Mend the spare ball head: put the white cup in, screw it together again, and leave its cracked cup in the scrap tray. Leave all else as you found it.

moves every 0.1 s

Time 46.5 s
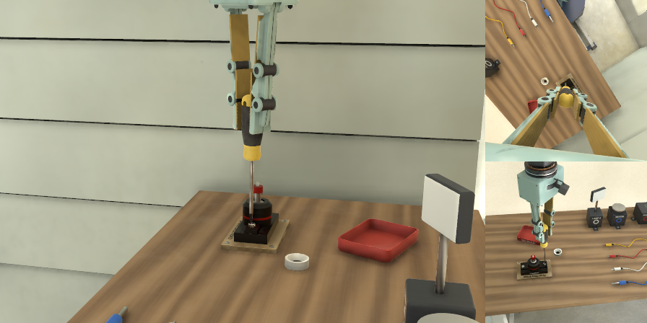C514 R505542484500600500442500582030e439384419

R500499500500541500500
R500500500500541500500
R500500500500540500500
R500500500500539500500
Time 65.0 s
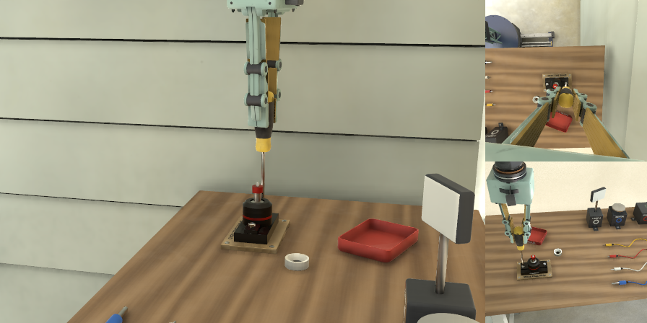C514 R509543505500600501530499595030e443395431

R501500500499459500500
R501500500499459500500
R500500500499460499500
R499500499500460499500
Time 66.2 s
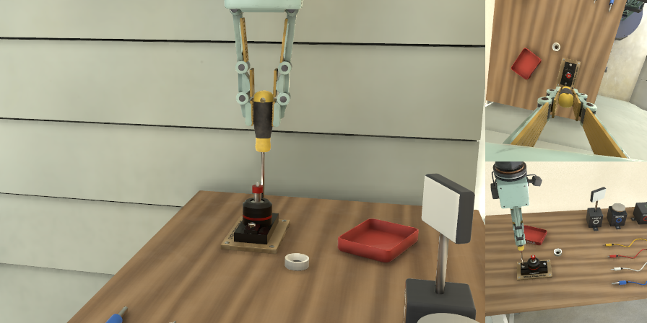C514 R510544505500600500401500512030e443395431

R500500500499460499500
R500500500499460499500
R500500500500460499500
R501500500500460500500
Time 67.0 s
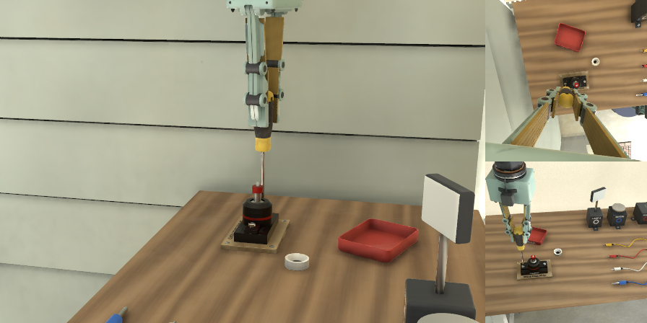C514 R510543505500600500459500409030e443395431

R500493500500499500500
R500495500501520501500
R500499500500534501500
R500501500500540500500
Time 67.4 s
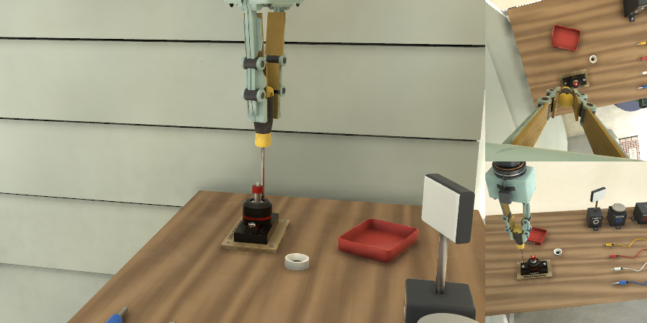C514 R510542505500600500440500420030e443395431

R500500500500540500500
R499499500500540500500
R500500500500540500500
R499500500500539500500
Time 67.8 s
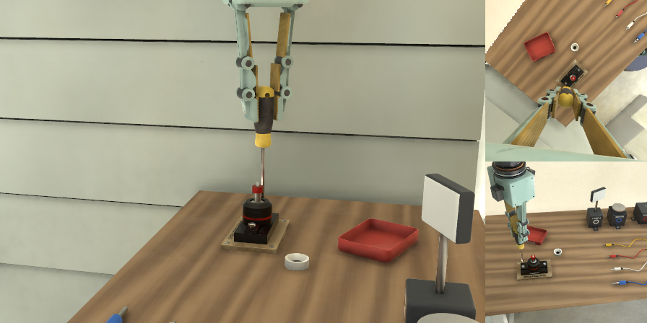C514 R510542505500600500407500463030e443395431

R500500500500539500500
R500499500500540500500
R500500500500540500500
R499500500500540500500
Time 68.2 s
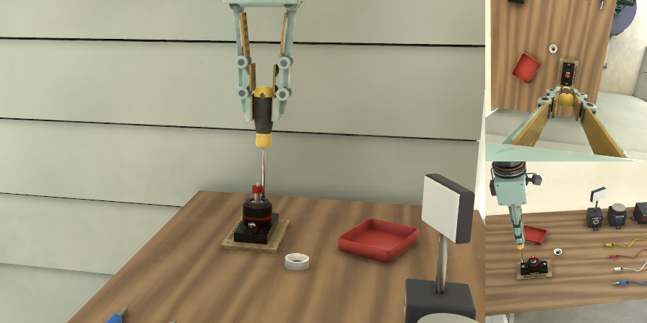C514 R510542505500600500404500529030e443394431

R499500500500540500500
R500499500500540500500
R500499501500540500500
R500500501500540500500
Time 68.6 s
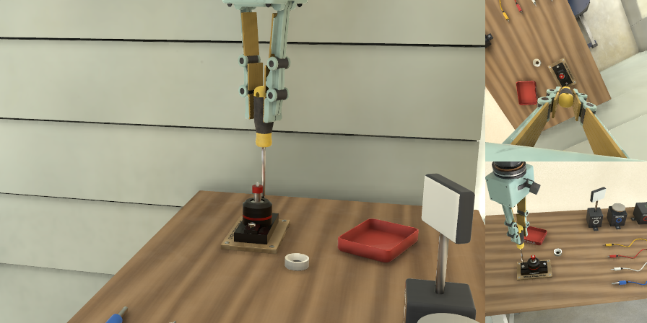C514 R510541505500600500438500579030e442394431

R500500500500540500500
R500500500500540500500
R500500500500540500500
R500500501500540500500
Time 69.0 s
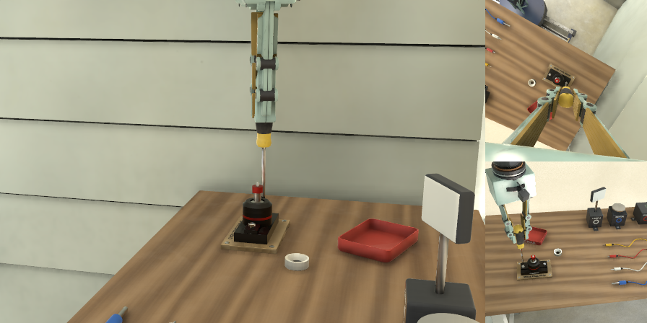C514 R510542505500600500495500600030e442395431

R500500500500540500500
R500499500500540500500
R500500500501541500500
R500500501500540500500
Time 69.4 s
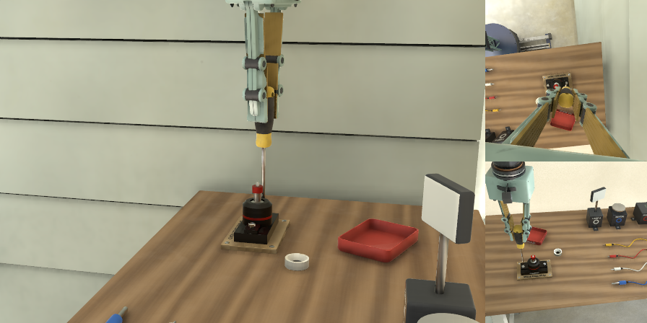C514 R510542505500600500553500585030e442395431

R501500500500540500500
R501500500500540500500
R500499500500540500500
R500499500500540500500
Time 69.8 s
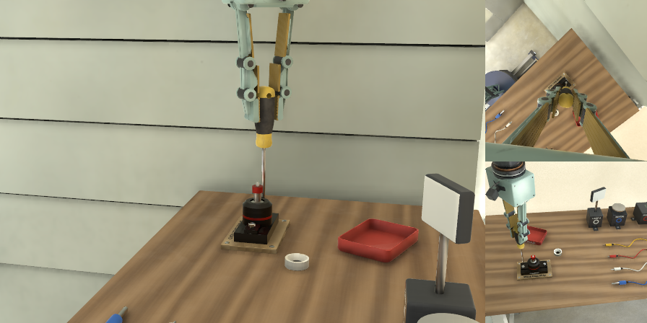C514 R510542505500600500589500546030e443395431

R500500500500540500500
R501500500500540500500
R501500500500540500500
R500501500500533500500
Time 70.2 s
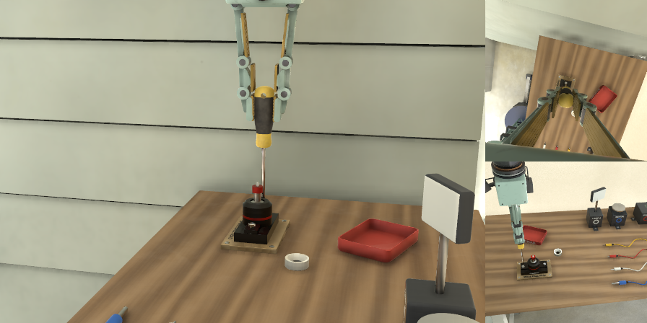C514 R510542505500600500598500479030e443395431

R500505500500517500500
R500506500
hold
R500500499500500499500
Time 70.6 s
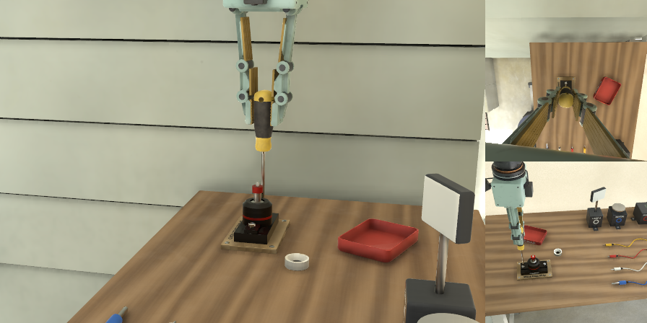C514 R510543505500600500594500465030e443396432

hold
R500500500
R500500500500492500500
R500501500500476500500
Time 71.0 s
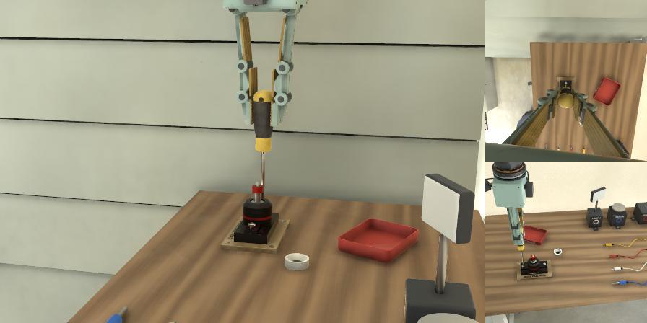C514 R510543505500600500595500469030e443395431

R500501500500464499500
R500501500500460499500
R500501500499460500500
R500501500499460500500
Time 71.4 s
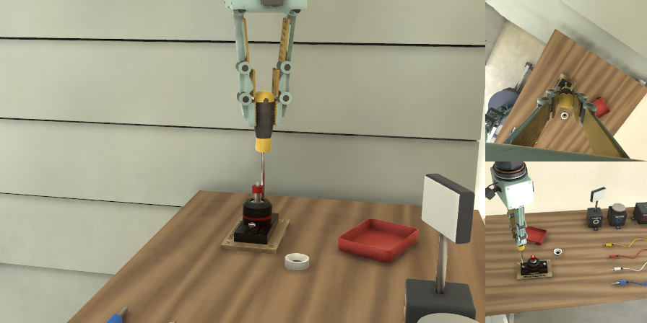C514 R510544505500600501597500526030e443395431

R500501500499460499500
R499501499500460499500
R500500499499460499500
R500500499499460499500
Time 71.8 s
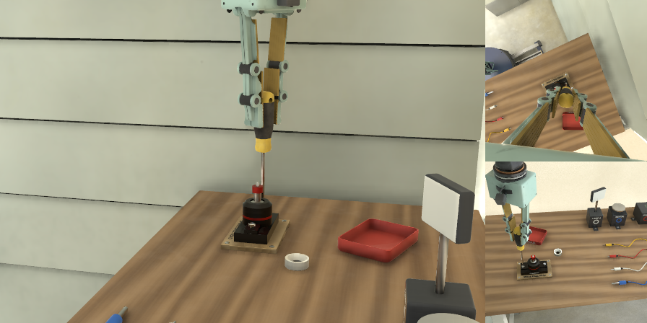C514 R510544505500600501564499577030e443395431

R500500500499460499500
R500501500499460499500
R500501500499460499500
R500500499499460499500
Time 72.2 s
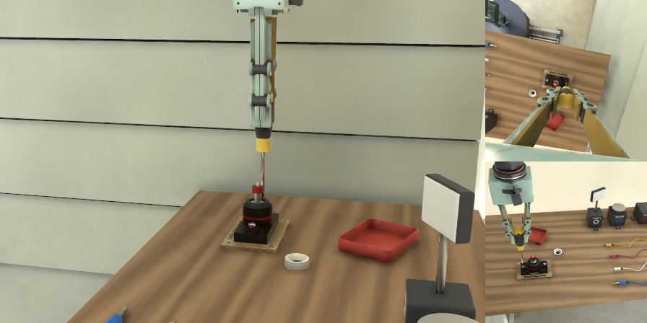C514 R509544505500600500509500600030e443395431

R501500499500460499500
R501500499499460500500
R501500500499460499500
R500501500499460499500
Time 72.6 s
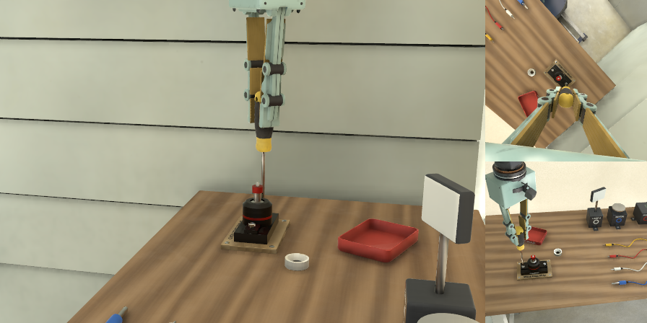C514 R510544505499600500450499587030e443395431

R500500499500460499500
R500500499500460499500
R500500499500459499500
R500500500499460499500
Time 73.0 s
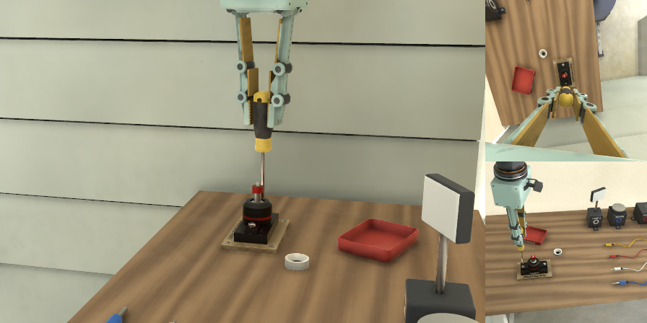C514 R510544505500600501413499549030e443395431

R501500500499461500500
R501500500499460500500
R501500499500460499500
R500500499500460499500
